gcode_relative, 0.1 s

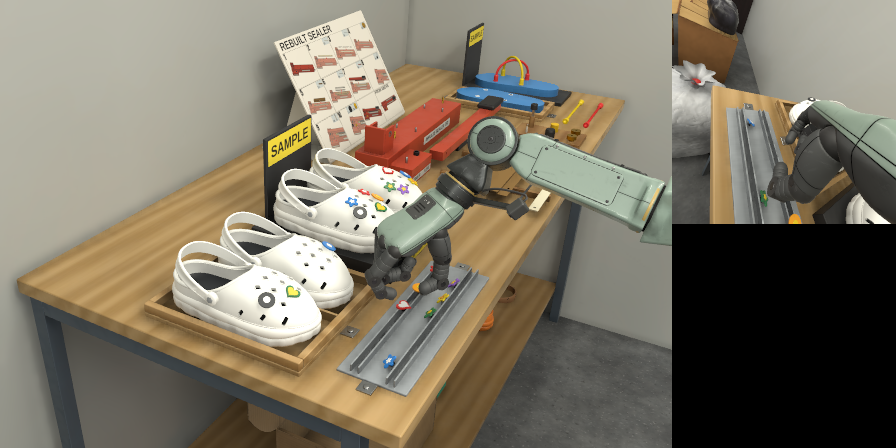R 526 167 37, 2 4 -100, 55 84 5, 21, tips 22 28 129, 23 84 130, 7 52 89, -13 48 80. Base. Camera 76 963 644, 52 -71 -47, -80 -60 2

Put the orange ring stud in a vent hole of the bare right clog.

G91 G1 X3.9 Y-12.3 Z0.2 A0.4 B-0.1 C-3.9 S20.8
